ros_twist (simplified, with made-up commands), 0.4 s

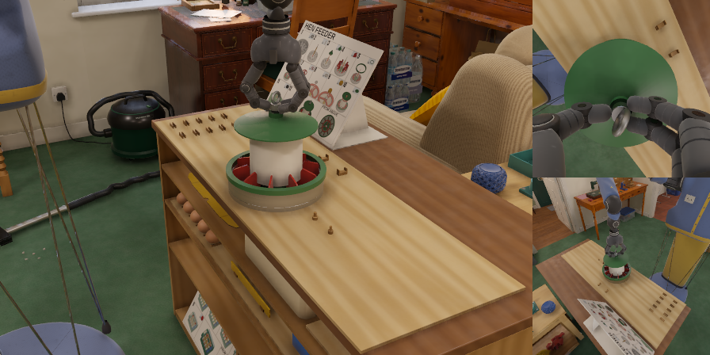R 642 -268 213, 0 0 -100, 82 -57 0, 18, tips 0 -24 159, 15 17 160, -15 17 160. Base. Camera 66 -1439 706, 38 81 -46, 90 -43 -1

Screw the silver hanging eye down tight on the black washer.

twist: {linear: {x: 0.002, y: 0.000, z: 0.001}, angular: {x: 0.01, y: 0.01, z: -0.78}}
gripper: {position: 0.013}
thumb: {thumb_x: 0.000, thumb_y: 0.006, thumb_z: -0.002}
index: {index_x: 0.000, index_y: -0.003, index_z: -0.002}
middle: {middle_x: 0.000, middle_y: -0.004, middle_z: -0.002}
cmd_vel: {linear: {x: 0.000, y: 0.000}, angular: {z: 0.000}}
